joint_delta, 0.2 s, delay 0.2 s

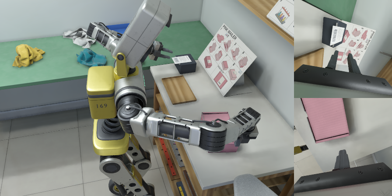R joints 103 34 -120 81 -67 62 -48, 520 -171 126, 1 18 -98, 100 -6 0, 0. L joints 89 126 -120 113 47 8 -60, 320 554 150, 92 9 -38, 37 7 93, 30. Torso joints 426. Base. Camera 33 -965 1121, 7 75 -66, 100 -9 0

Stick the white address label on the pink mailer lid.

R498500499500499498500501 L708497278352511605387500 T501 B500500500
